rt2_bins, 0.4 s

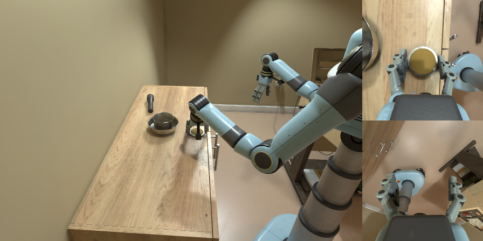R 515 -241 899, 0 0 -100, 0 -100 0, 104. L 558 241 866, 35 -35 -87, -71 -70 -1, 67. Camera -69 900 1482, 64 -57 -52, -66 -75 1

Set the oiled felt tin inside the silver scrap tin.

0 128 127 128 128 128 128 0 128 127 128 127 128 128 118
